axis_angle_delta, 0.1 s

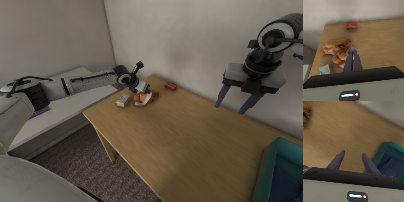R 568 -81 1029, 20 0 -98, 2 -100 0, 71. L 677 318 896, 66 -12 -74, -18 -98 0, 5. Base. Head 26 41. Camera 146 37 1345, 68 33 -66, 44 -90 0

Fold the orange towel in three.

right position: 0.0 0.0 0.0
left position: -0.6 -0.8 1.6; rotation: -0.54 0.70 -0.46 0.1; gripper: 0.4
base: 0.0 0.0 0.0
head: -0.1 0.0
